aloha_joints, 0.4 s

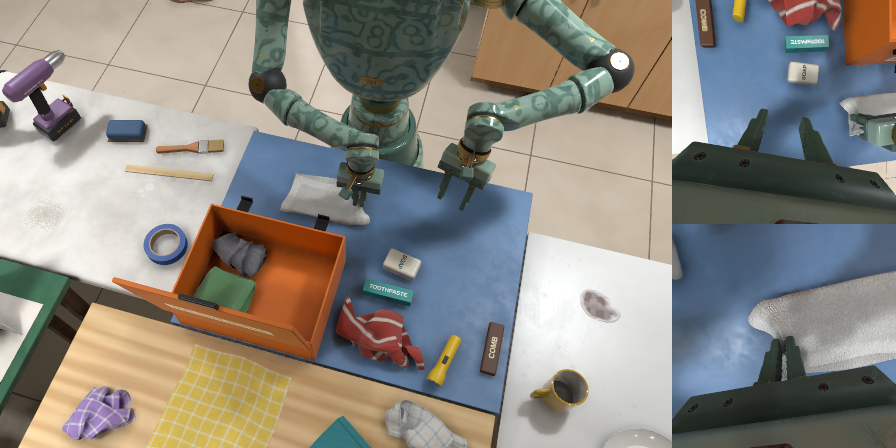R joints 46 4 -75 81 70 -107 103, 397 30 35, 10 0 -100, 2 -100 0, 8. L joints 67 65 -78 124 82 -82 67, 435 258 199, 35 -12 -93, -31 -95 0, 45. Torso joints 409. Base. Camera 1169 197 1368, -46 -14 -88, -25 97 -2
[1.164, 1.136, -1.363, 2.170, 1.430, -1.429, 1.174, 0.41, 0.811, 0.072, -1.318, 1.414, 1.230, -1.861, 1.802, 0.07, 0.409, 0.000, 0.000, 0.000]

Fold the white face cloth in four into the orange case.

[1.163, 1.136, -1.363, 2.170, 1.429, -1.428, 1.174, 0.41, 0.835, 0.107, -1.295, 1.504, 1.308, -1.955, 1.864, 0.04, 0.410, 0.000, 0.000, 0.000]
